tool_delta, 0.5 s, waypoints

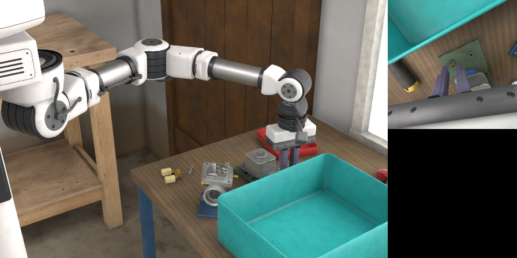R 214 706 1117, 0 100 1, -95 0 -33, 15. Base. Camera 758, -1 47 88, 100 3 0

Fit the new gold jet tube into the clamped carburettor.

R501501520500501500500 B500500500
